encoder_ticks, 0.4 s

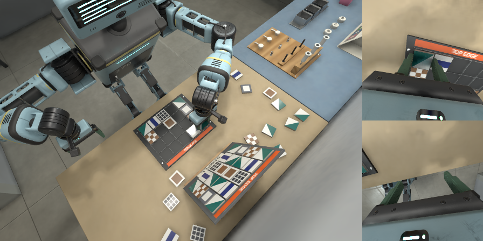R joints 138 86 -88 135 -77 101 -130, 349 -371 89, 0 0 -100, -1 -100 0, 105. L joints 126 15 -89 79 91 -92 64, 573 47 30, 1 0 -100, 1 -100 0, 47. Torso joints 304. Base. Camera 800 -210 774, -36 24 -90, 65 75 -7
3622,3027,1046,3578,1166,3195,573,105,3477,2219,1032,2947,3084,1006,2780,47,304,0,0,2048

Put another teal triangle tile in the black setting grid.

3622,3027,1046,3579,1166,3195,573,105,3476,2218,1032,2945,3084,1006,2775,62,304,0,0,2048
